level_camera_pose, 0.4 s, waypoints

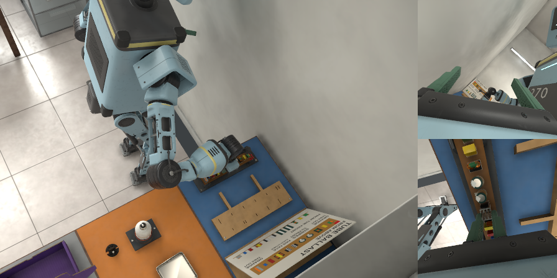R 265 1613 690, 0 100 0, 53 0 -85, 19. L 74 1434 1255, 70 -49 -52, -71 -54 -45, 110. Base. Camera 2464, 11 88 45, 99 -13 0
R566903422500600500553500415019 L519858564570451448429446455110 B500500500

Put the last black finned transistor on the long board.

R566904423500600500553500415000
